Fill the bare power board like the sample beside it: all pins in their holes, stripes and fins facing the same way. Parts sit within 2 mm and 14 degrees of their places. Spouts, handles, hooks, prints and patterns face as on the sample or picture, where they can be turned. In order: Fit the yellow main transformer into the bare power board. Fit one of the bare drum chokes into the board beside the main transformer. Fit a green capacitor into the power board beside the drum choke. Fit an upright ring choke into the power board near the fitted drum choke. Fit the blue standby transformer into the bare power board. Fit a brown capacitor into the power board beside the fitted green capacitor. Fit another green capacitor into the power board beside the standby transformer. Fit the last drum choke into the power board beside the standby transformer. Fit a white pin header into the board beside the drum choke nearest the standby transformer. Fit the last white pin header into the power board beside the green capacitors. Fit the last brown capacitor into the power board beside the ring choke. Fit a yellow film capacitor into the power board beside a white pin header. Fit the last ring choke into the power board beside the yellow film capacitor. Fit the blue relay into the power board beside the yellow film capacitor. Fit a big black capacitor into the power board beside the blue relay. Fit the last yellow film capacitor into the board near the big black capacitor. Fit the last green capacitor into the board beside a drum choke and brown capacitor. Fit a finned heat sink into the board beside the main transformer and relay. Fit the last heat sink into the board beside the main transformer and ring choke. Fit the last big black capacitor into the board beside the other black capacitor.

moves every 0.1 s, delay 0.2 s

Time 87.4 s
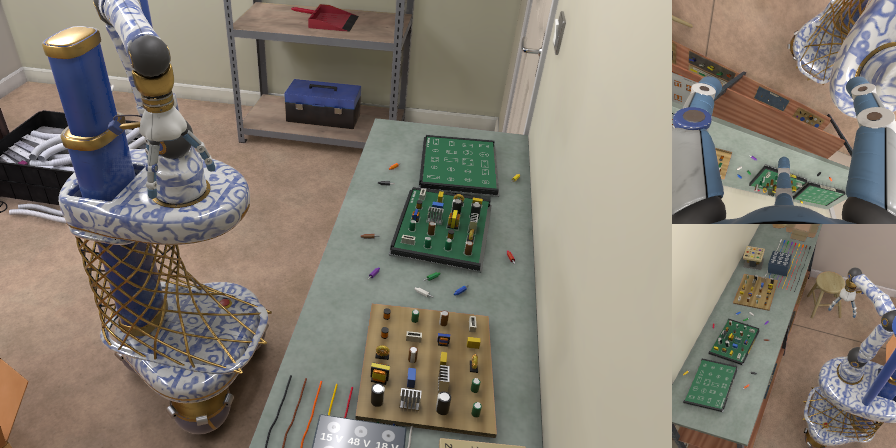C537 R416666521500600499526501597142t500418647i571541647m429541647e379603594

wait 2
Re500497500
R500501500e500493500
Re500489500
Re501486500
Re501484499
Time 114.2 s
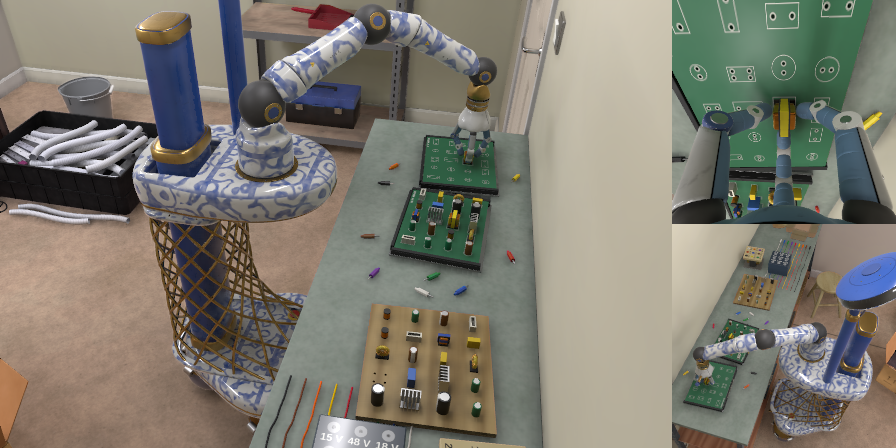C537 R598718627500600501576500435034t500475646i522513646m479512646e524623620

hold
Rm499501500
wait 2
R500497499
R500493499
R500486499
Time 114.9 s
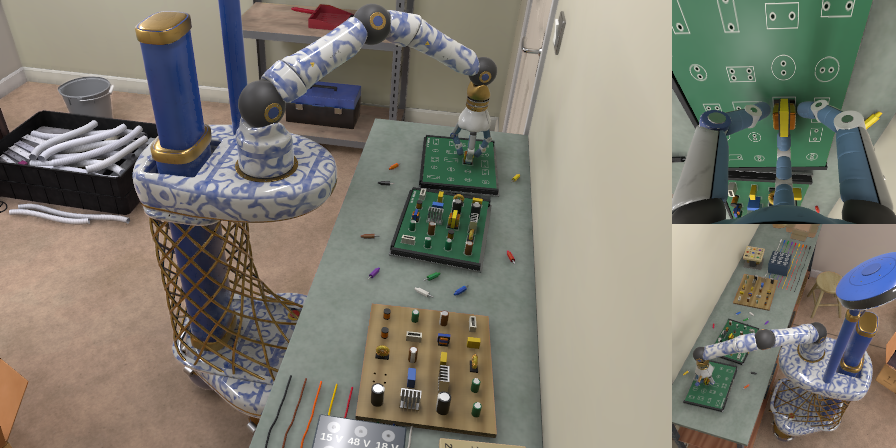C537 R598718627500600501576500435037t500474646i523513646m477513646e524623620

R499480499i499500500m501500500
R494479489500502500500t500504500i496498500m504498500
R488482474500506500500
R483487460500509500500t500504500i496498500m504498500
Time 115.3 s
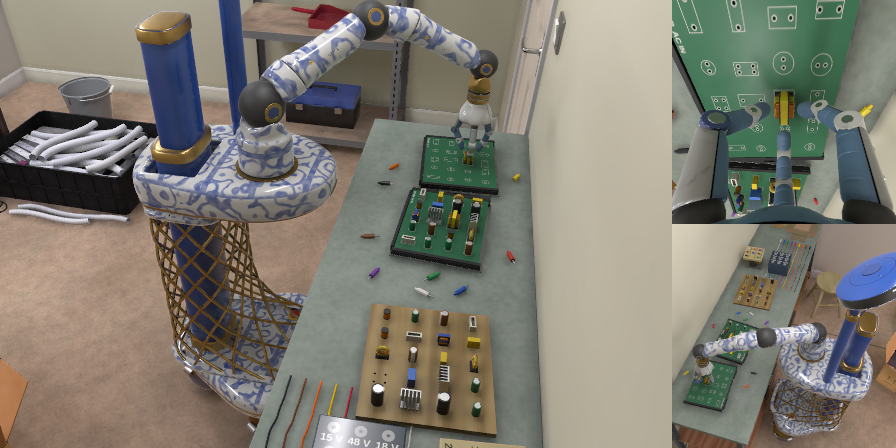C537 R598712626500600501576500435036t500474646i522513646m477513646e523620620

R481491453500509500500t500499500i499500500m500499500
R479494449500509501500t500503499i495497498m505497498
R478496449500509501500t500503500i498499500m502499500
R478498449500509501500t500502500i497498499m503499499e494484486
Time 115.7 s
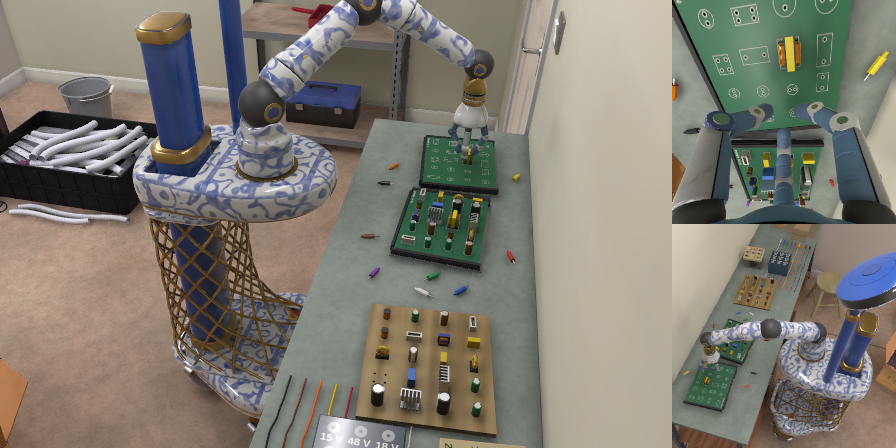C537 R591707609501600501568500426029t500477646i519511646m481511646e518609615

R478499449499509501500t500499501i502501501m498501501e495486486
R479499449499509501500t500501500i499499500m501499500e496488483
R479499450500509500500t500505498i495497498m505497498e497488481
R478499449500509500500t500499500i501500500m499500500
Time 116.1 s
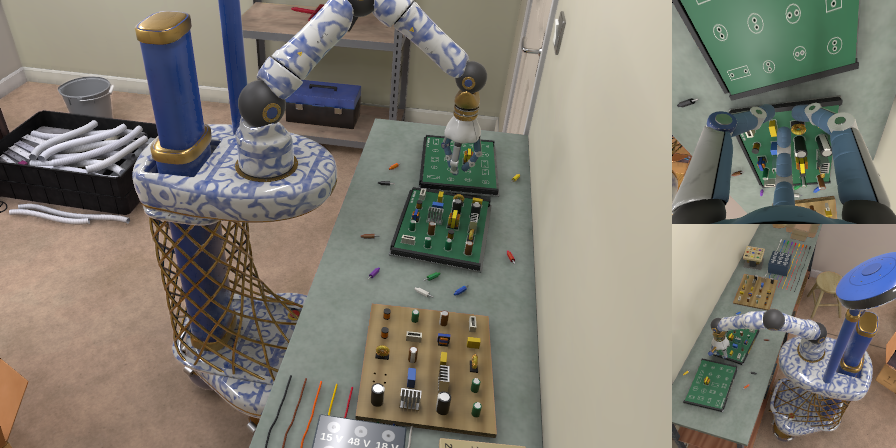C537 R582706588500600501557501418024t500479646i517510646m483510646e515601608

R478499449499509501500t500499501i502501501m498501501
R478499449499509501500m498501502
R478500449499509501500
R479499450500509500500
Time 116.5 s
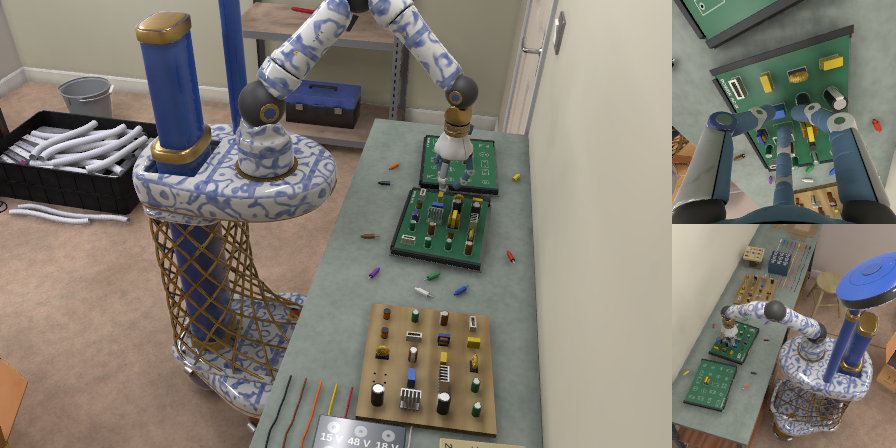C537 R573706567500600501546501411023t500480646i516509646m483510646e514596600

R479499450500509500500
R479499449500509500500
R478499449499509501500e504502479
R478499449499509501500e505504479
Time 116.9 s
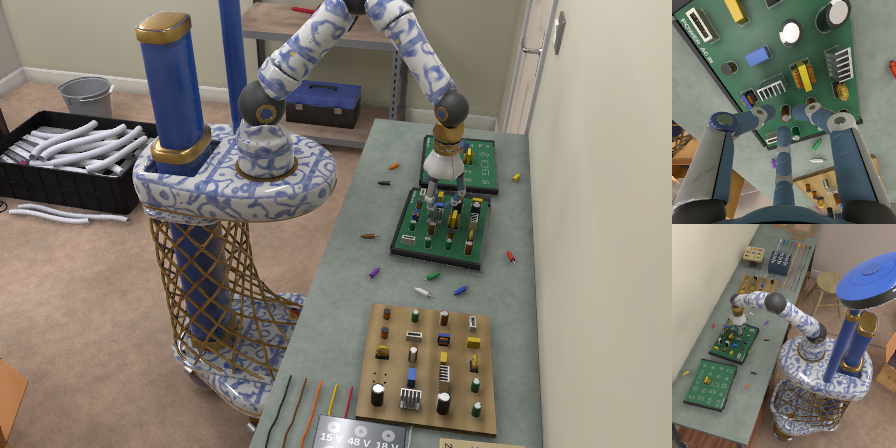C537 R564706546501600501534501406023t500480647i517510646m483510647e514594589

R479499450499509500500e505504476
R479500449500509500500e505504473
R479500449500509500500e505506472
R479499450499509500500
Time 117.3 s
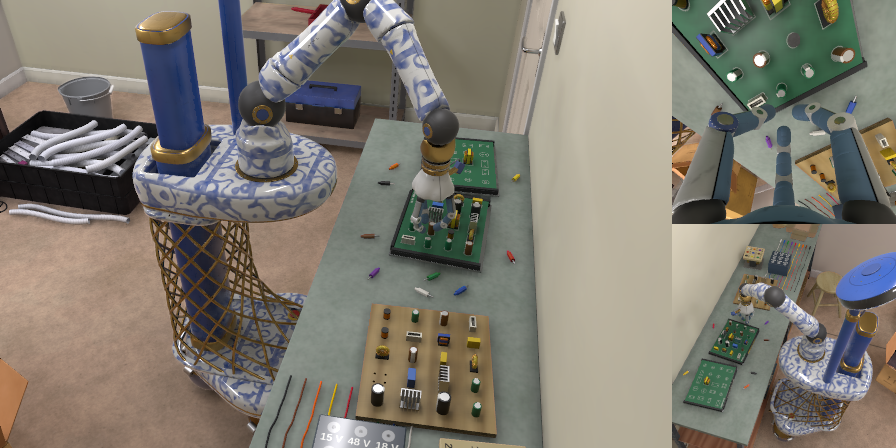C537 R555705524500600501522501402023t500480647i517510646m483509647e516595579

R479499450499509500500
R478499449499509500500
R479499449500509500500
R479500450500509500500
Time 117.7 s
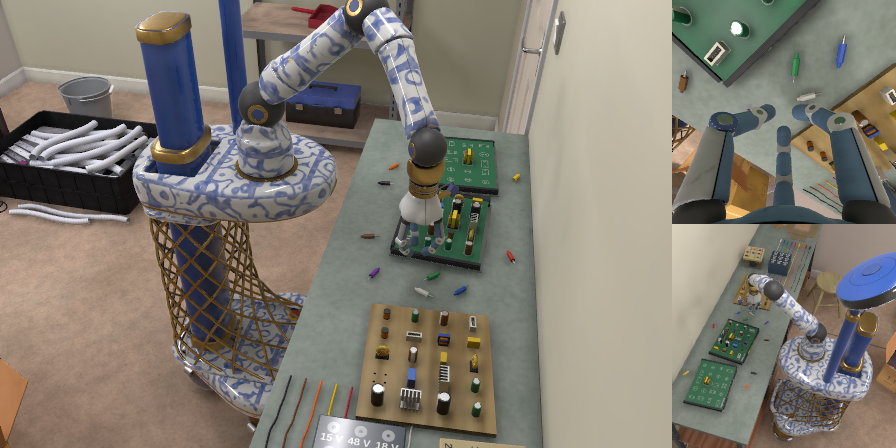C537 R545705503500600501509501400023t500480647i517510646m483509647e518598567

R479501450499509500500
R479502450499509500500e501518468
R479503451499509500500
R480505455499509500500
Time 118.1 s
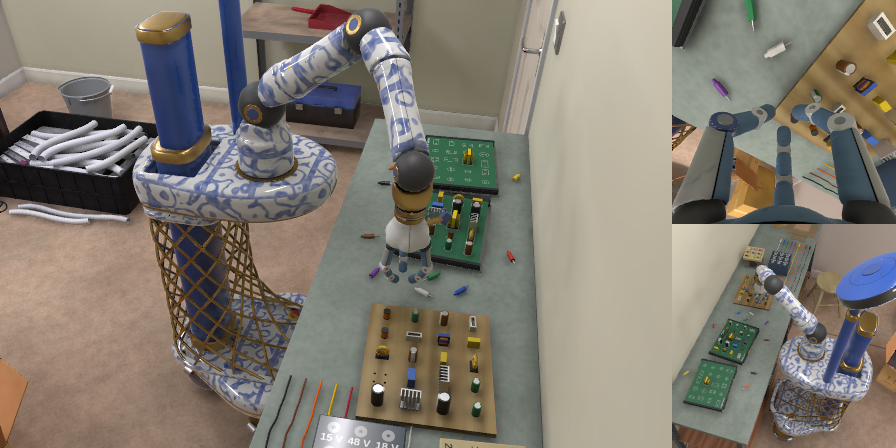C537 R536705482500600501495501400023t500480647i517510646m483509647e518603552

R483507462499509500500
R488509472500509500500
R493512482499509500500
R497511492499509500500
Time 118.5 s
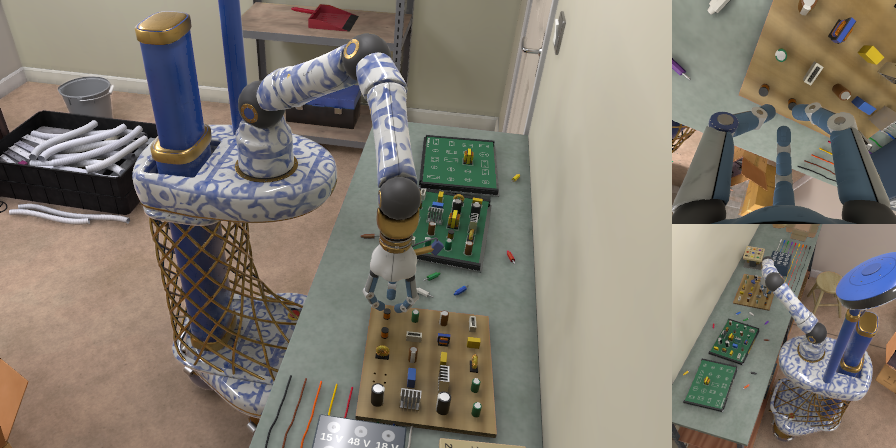C537 R529708464500600501482501402023t500480647i517510646m483509647e517611539

R499508498499509500500
R500504500500506500500
R500502500500503500500
hold
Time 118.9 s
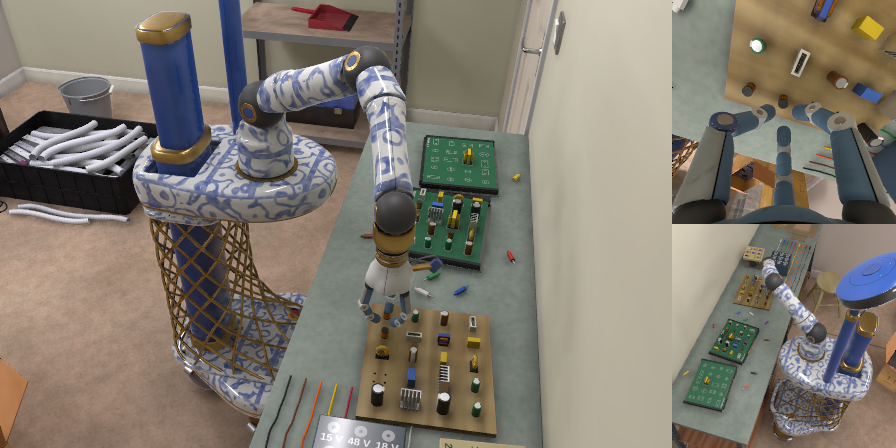C537 R527712461500600500470500405023t500480647i517510646m483509647e517616534

hold
hold
R500503501
R500508502499500500500
R500511501
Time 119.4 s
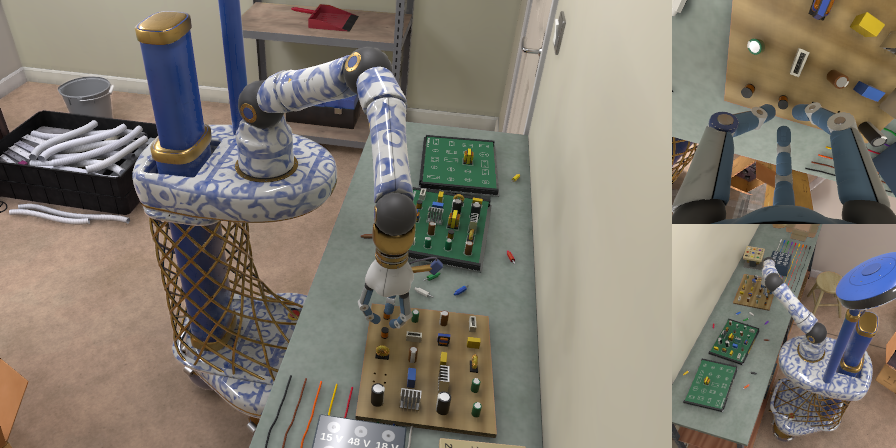C537 R527712461500600500468500405023t500480647i517510646m483509647e517616534

R500512501
R500513500
R500513500
R500512500
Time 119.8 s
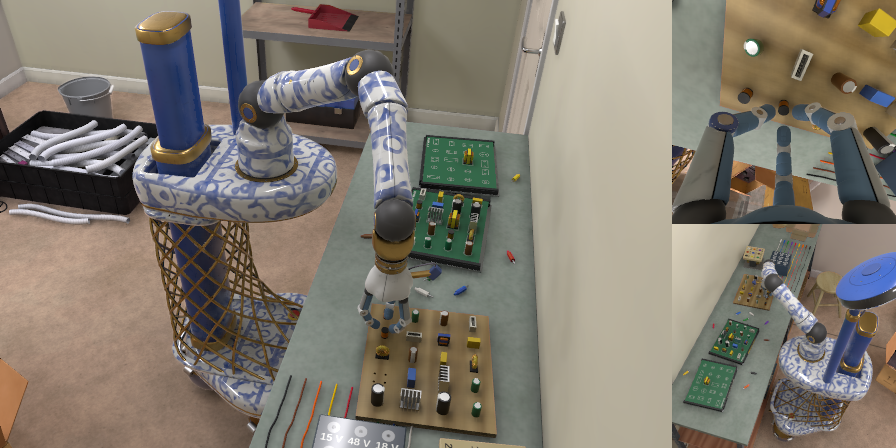C537 R527717461500600500468499405023t500480647i517510646m483509647e518618534

R500510500
R500507500
R500504500
hold
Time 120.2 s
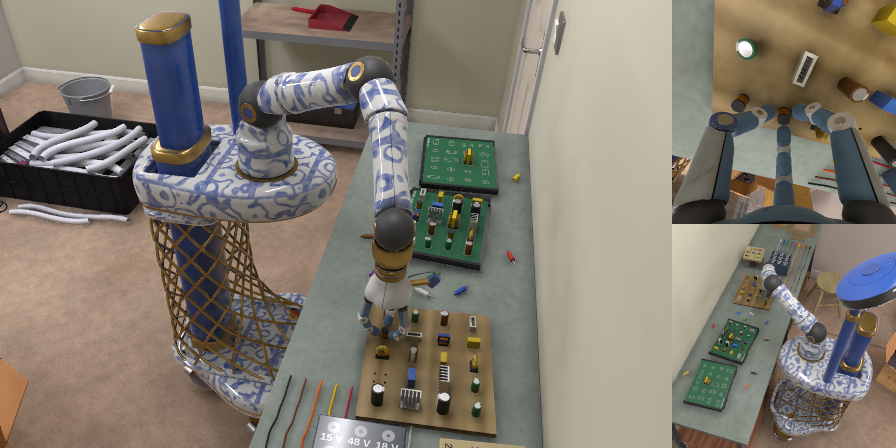C537 R528722461500600500468499405023t500480647i517510646m483509647e519620533

hold
Rt500503500i498499500m503498500
Rt500505500i496498500m505497500
R500500500t500505500m505497500
Rt500505500i496497500m505497500
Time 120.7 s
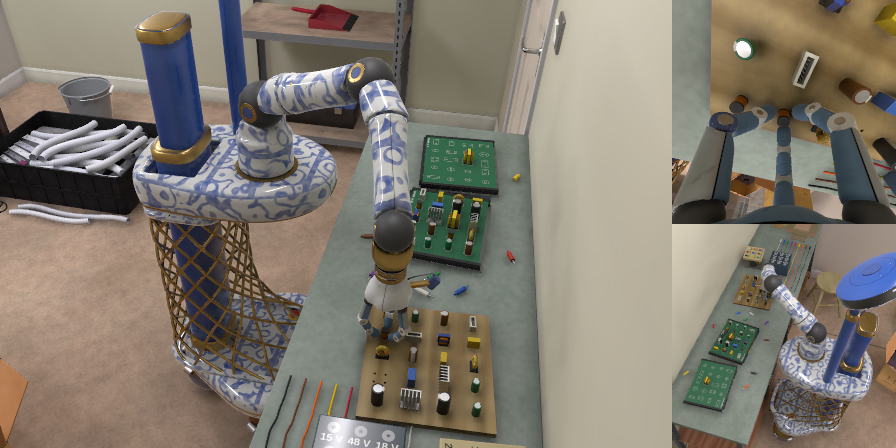C537 R527723461500600500468499405023t500480647i517510646m483509647e519621533

Rt500505500i496497500m506497499
Rt500500499i496497500m501500499
Rt500503498i496498498m505497497
Rt500507496i493496495m509494494
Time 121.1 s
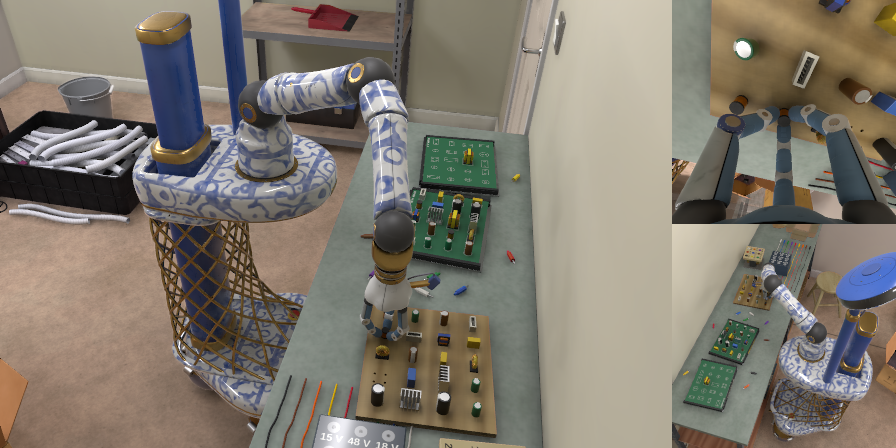C537 R527723461500600500468499405012t500486647i513507647m488507648e519621533

Rt500507497i494497496m509495496
hold
hold
R500497500
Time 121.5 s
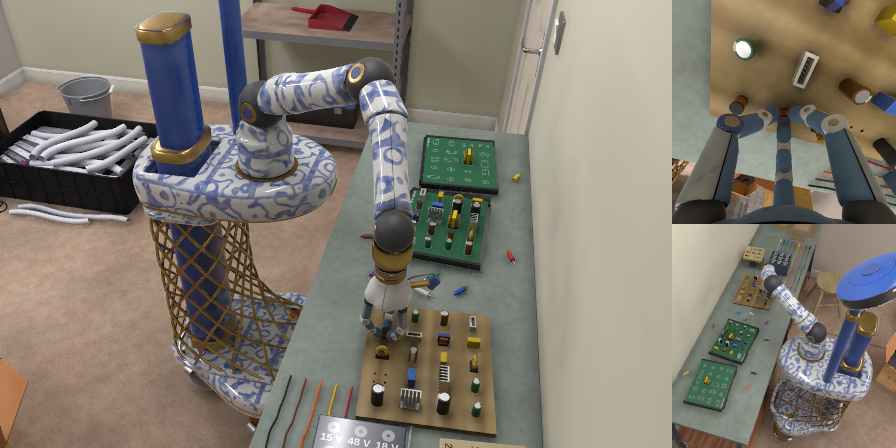C537 R528723461500600500468499405011t500486646i512507646m489506647e519621532

R500494500
R500490500
R500487500e500495504
R500484500e500494505
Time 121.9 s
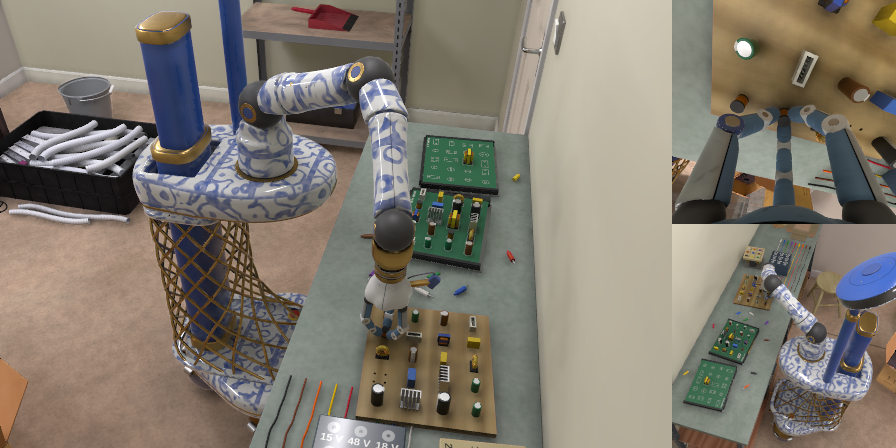C537 R527722461500600500468499405011t500486646i512507646m489506647e519620533

R500482500e499492505
R500480500e497491505
R499481500e497491504
R500484501e497492503
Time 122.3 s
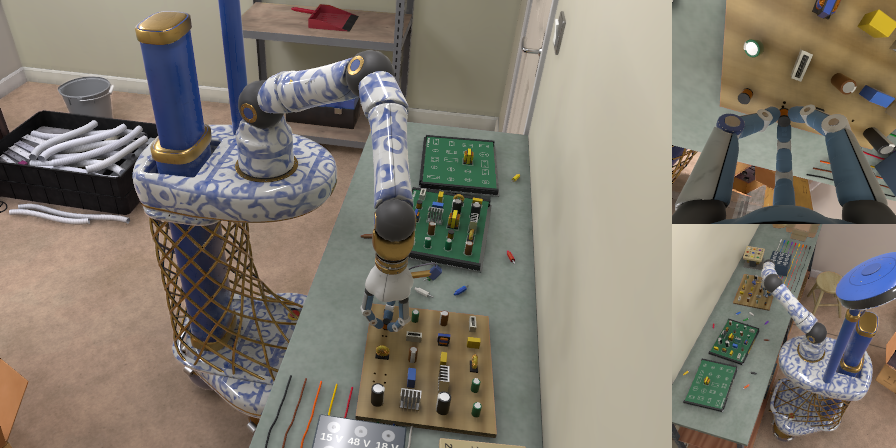C537 R528716461500600500468499405011t500486646i512507646m489507647e518618535

R500489500m507494496e498495502
R500494500e499498501
hold
hold
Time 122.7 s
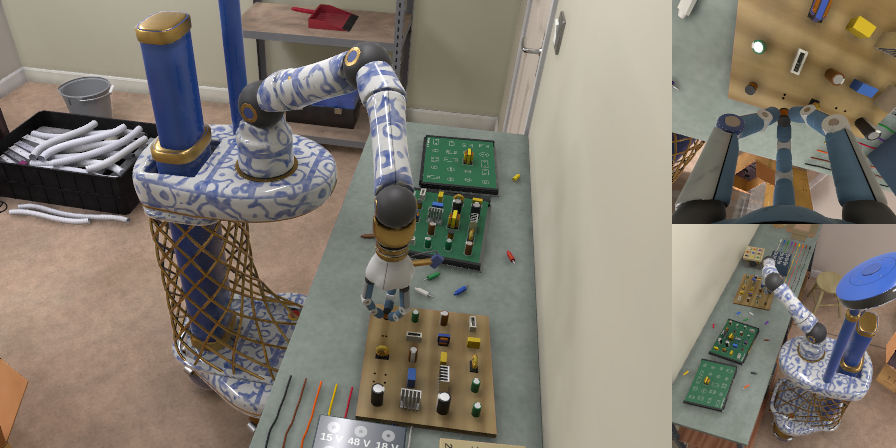C537 R527709461500600499468499405011t500486646i512507646m489506647e517614536

hold
R504500509500495500500i493496496m508495495
R509500520500489500500
R513500530500483500500
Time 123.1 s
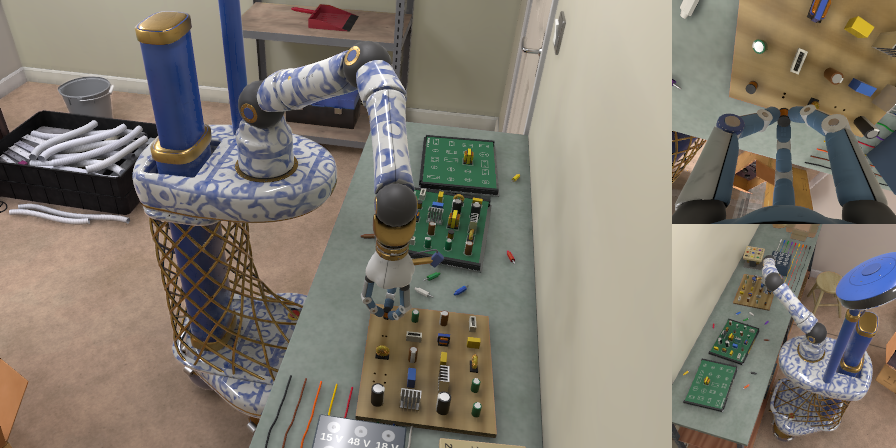C537 R527708461500600500468499405011t500486646i512507646m489506647e517614536

R516500536501478500500
R516500537501476500500
R517500538500476500500t500507497i492495496m509494495e501485525
R517499538500476500500t500508497e501486525
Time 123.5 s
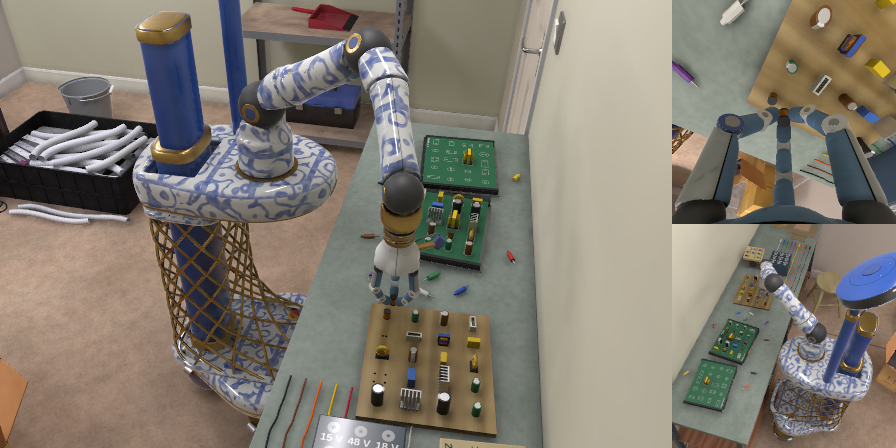C537 R532708472500600500490500400011t500486646i512507646m489506647e518609544

R517499539501475500500i491494495m510493494
R516500538501476500500
R517500538501476500500
R517500538501476500500
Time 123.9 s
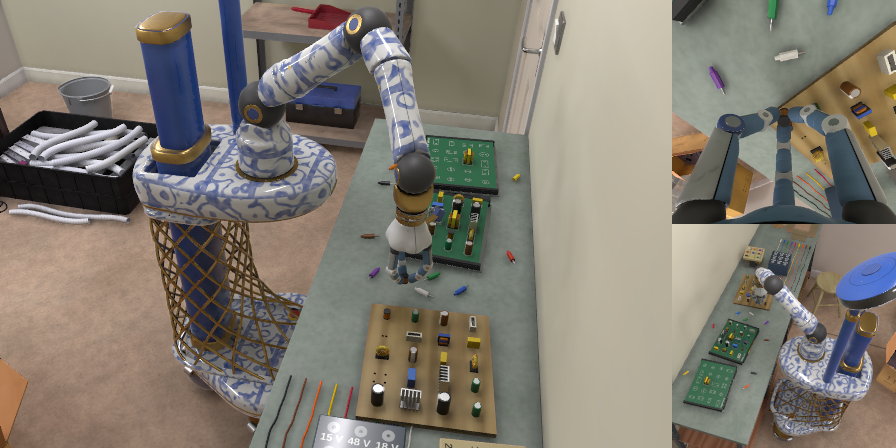C537 R539708486500600499521499402011t500486647i512507646m489506647e518602554

R517500538501476500500
R517500538500475500500
R517499538500476500500
R517499537501476500500
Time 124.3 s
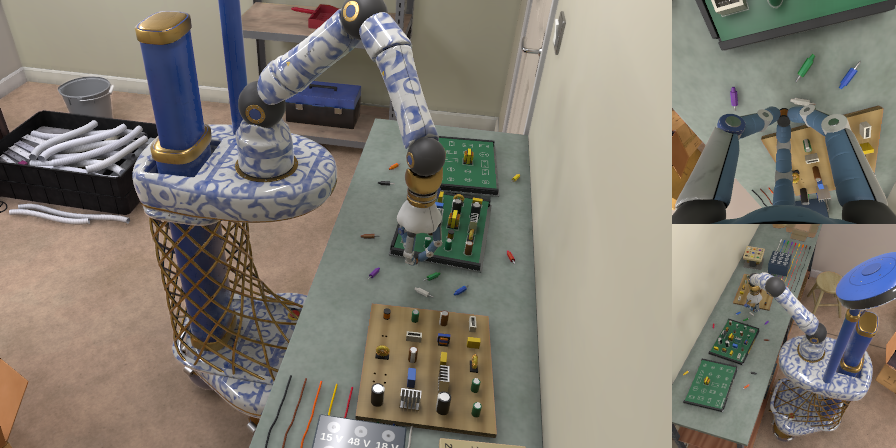C537 R547708504500600500558500418011t500486647i512507646m489506647e516597562

R516500537501476500500e498496517
R516500537501476500500
R517500538501476500500
R517500538501476500500
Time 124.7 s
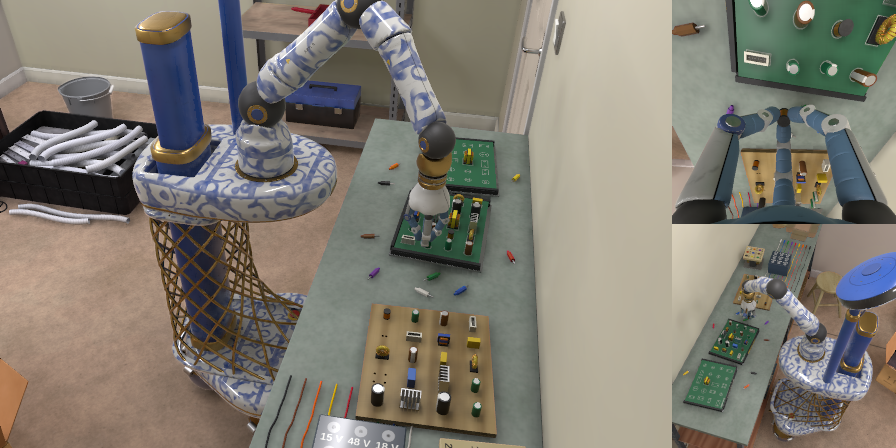C537 R554708520500600500582500443011t500486647i512507646m489506647e514594569

R517500538500476500500
R517499538500476499500
R517500538501476499500
R517500537501476500500
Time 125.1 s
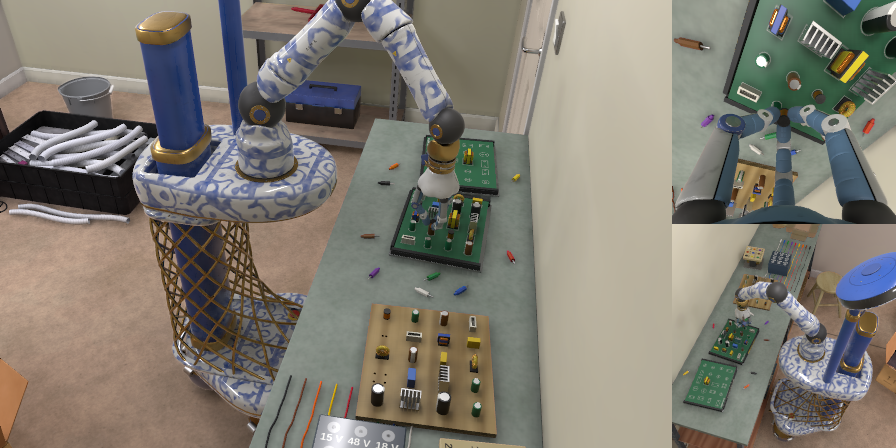C537 R561708536500600501597500475011t500486647i512507646m489506647e513593575

R517500538500475500500
R517500538500476499500
R517500538501476499500
R517500537501476500500
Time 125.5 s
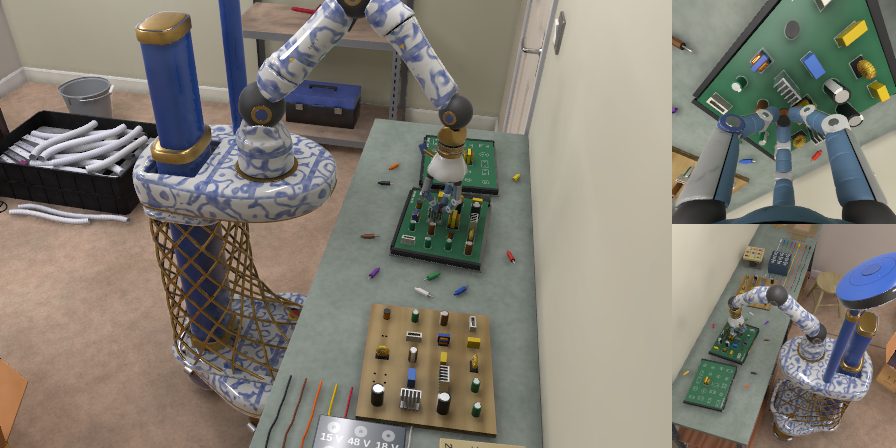C537 R568708552500600501599500510011t500486647i512507646m489506647e513592580

R516500537500476500500
R517499538500476499500e505505515
R517499538501476499500
R516500538501476500500
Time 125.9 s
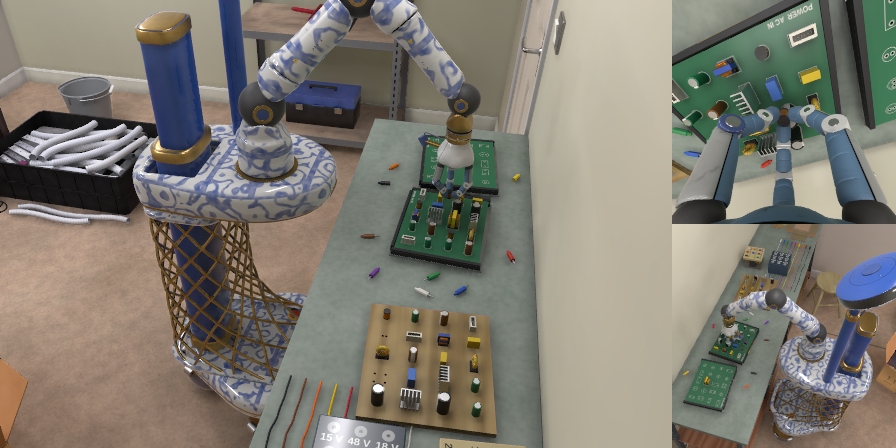C537 R575709568500600501590500544011t500486647i512507646m489506647e515594584

R516500537500476499500
R517500537500476499500t500509496m509494495
R517500538500476499500
R517500538501478500500t500507496i493495496m508494496
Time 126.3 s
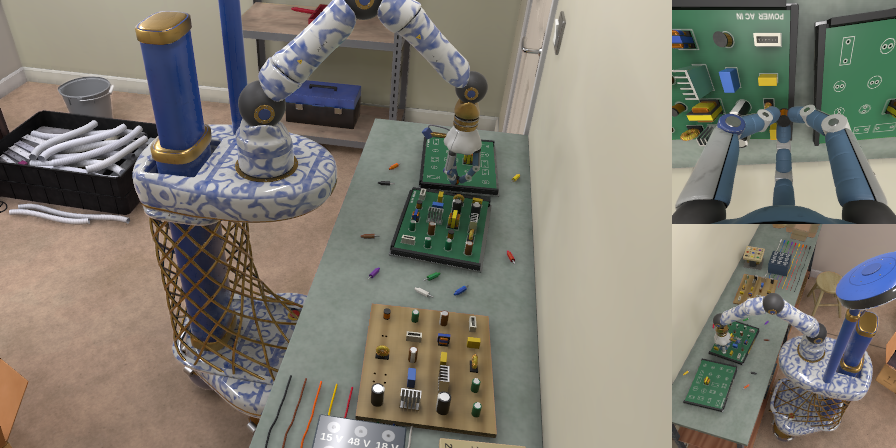C537 R582708584500600501569499572011t500486647i512507646m489506647e517597589

R516500538501481500500t500506497i494496497m506495497
R517500538500485499500
R517500536500490499500
R514504532500494499500m507495496
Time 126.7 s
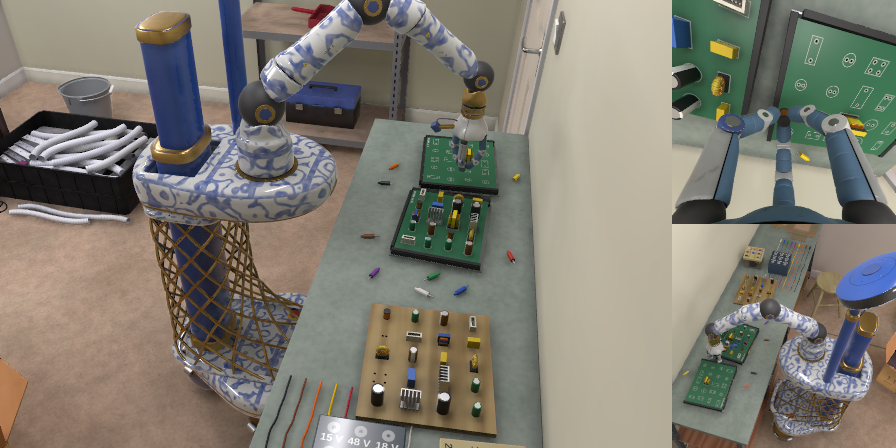C537 R589708600500600502543498590011t500486647i512507646m489506647e521602594

R511510525
R507514514
R503516505
R500513500
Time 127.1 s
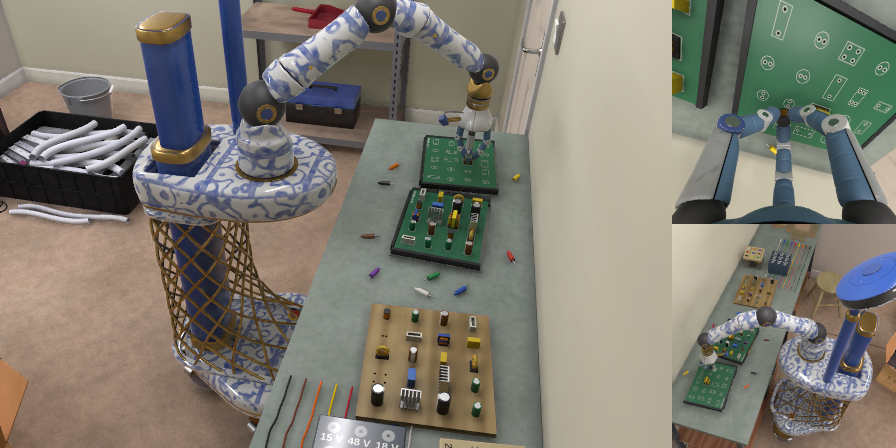C537 R595710613500600501533499594011t500486647i512507646m489506647e525608599

R499508500
R500503500
R500501500
hold
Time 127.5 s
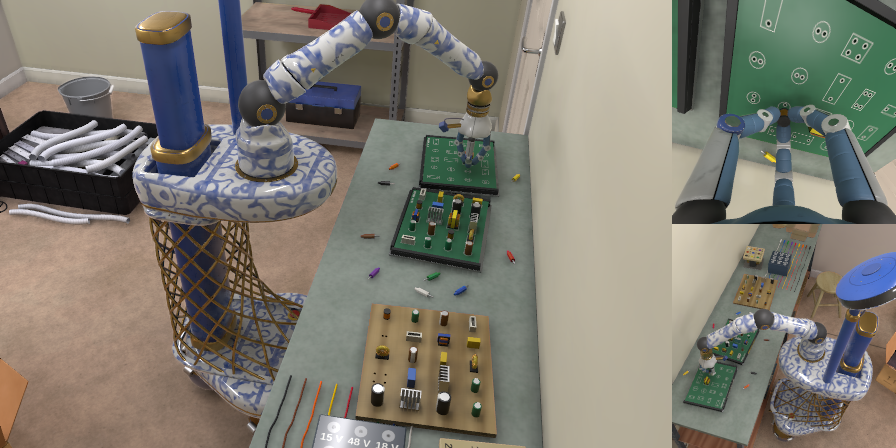C537 R596716614501600501533498594011t500486647i512507646m489506647e527611600

hold
hold
R500501500500500501500
R501503500499500502500
R501504500
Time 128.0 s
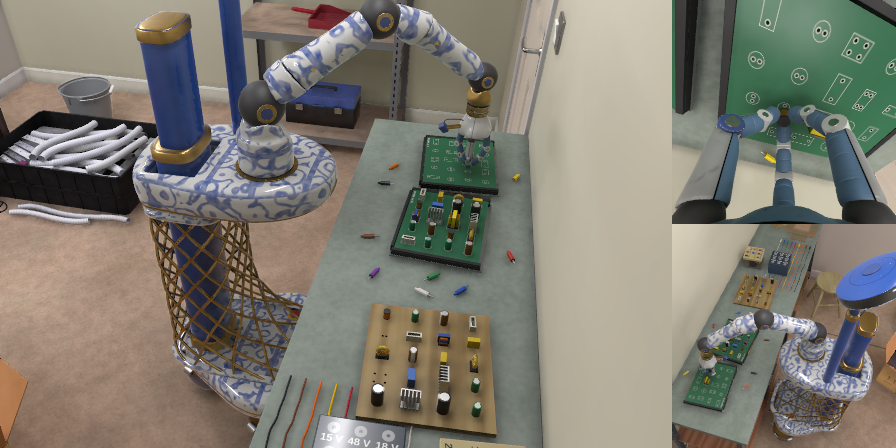C537 R596716614501600502533498594011t500486647i512507646m489506647e527612600

R500504500
R500504500
R500504500
R500504500
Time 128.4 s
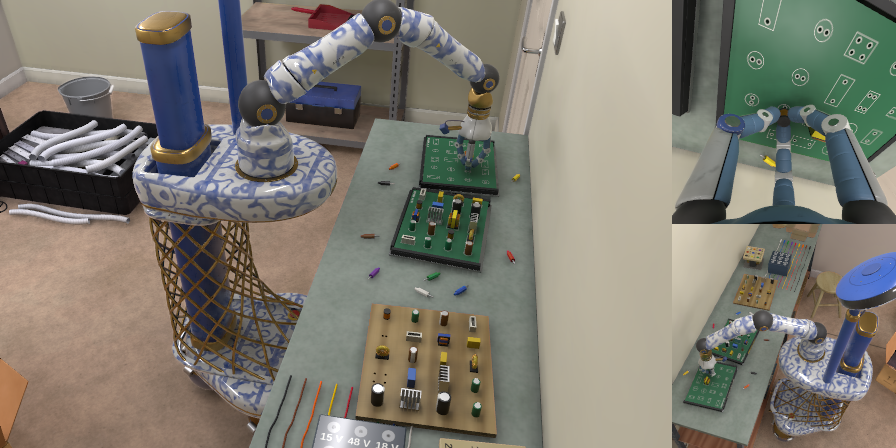C537 R596718614499600501533500594011t500486647i512507646m489506647e528613601

R500504500
R500505500
R500505500
R499503500
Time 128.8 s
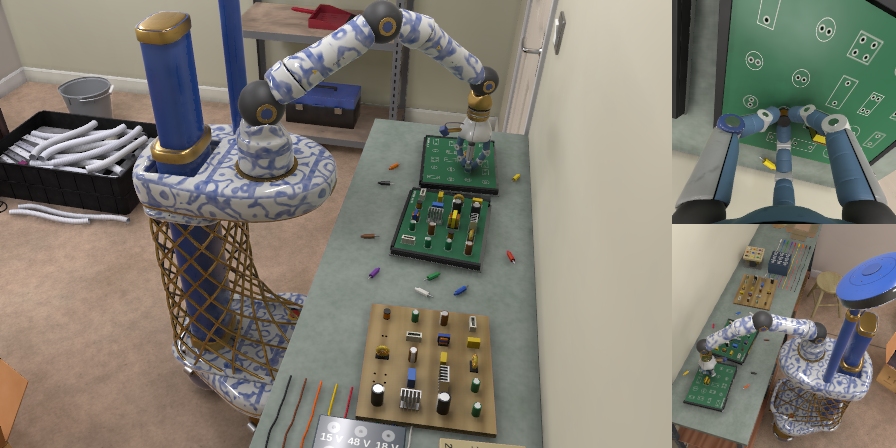C537 R596720615499600501533500594011t500486647i512507646m489506647e528614601

R500500500t500507497i492495496m508495496
hold
R500500500
hold
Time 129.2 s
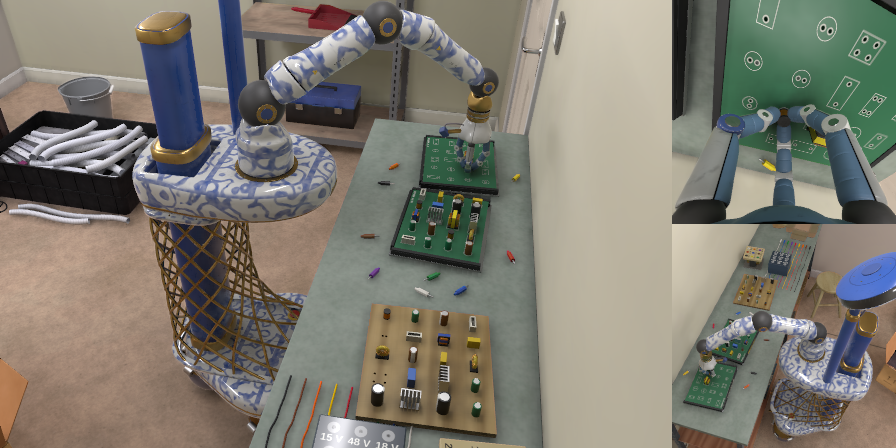C537 R596720615499600501533500594011t500486647i512507646m489506647e529615601

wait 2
Rt500505498i495497497m505496498
Rt500501499i499499499m501499499
Rt500499500i501500500m499500500
Rt500499500i501501500m499501500
Rt500498500i502501500m498501500
Rt500497500i502501500m498501500
Rt500497500i503501500m497502500
Ri501501500m497502500
hold
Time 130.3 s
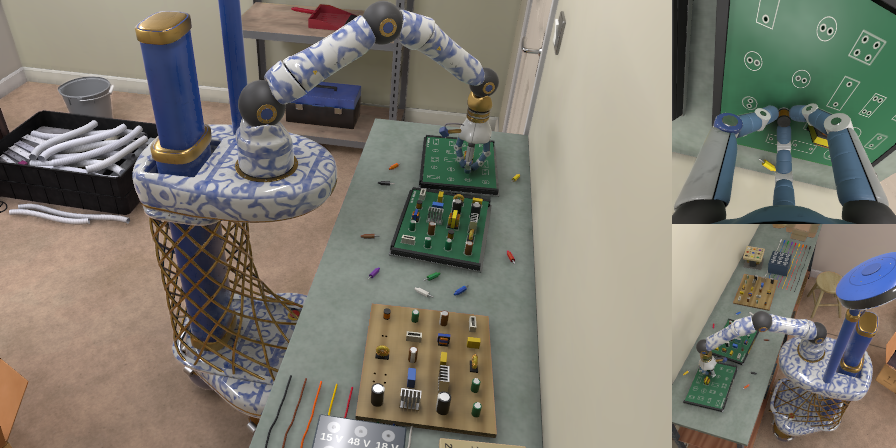C537 R596720615499600501533500594016t500483647i515508646m487508647e529615601

Ri500501500
hold
hold
R500499499
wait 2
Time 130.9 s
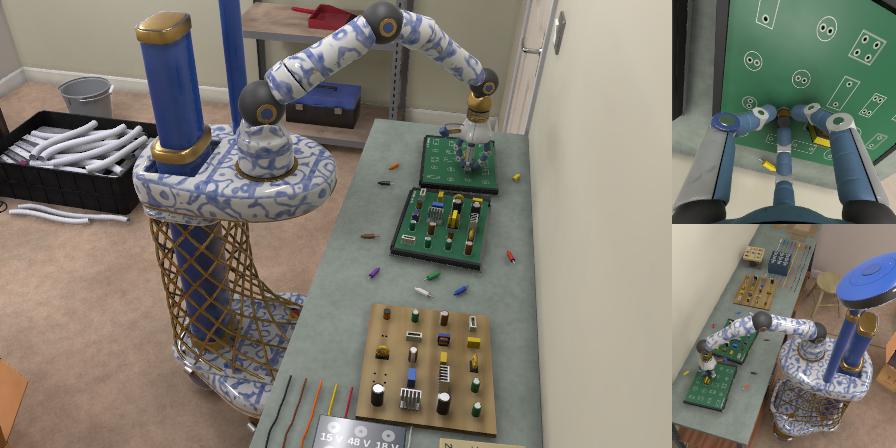C537 R596720615499600501533500594021t500481647i516509646m484509647e529615601

hold
R499496500
R499491500
R500484500
R500479499500501500500t500499500i501501500m499500500
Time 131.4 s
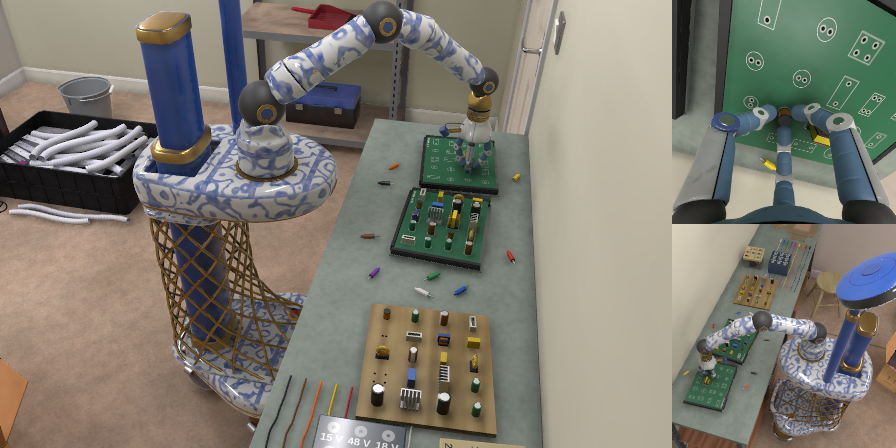C537 R596719614499600501533500594021t500481647i516509646m484509647e528614601

R499478492500506500500
R498479484500511500500
R497485476500515501500
R496491471500519501500
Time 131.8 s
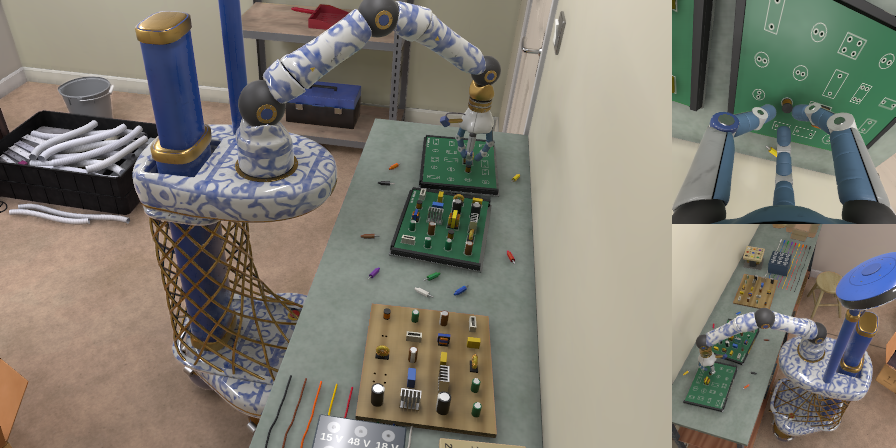C537 R596711612500600501538499592023t500481647i517510646m483509647e526610600

R496495469499521500500
R496495469499521500500
R496497470500521500500
R496498469500521500500
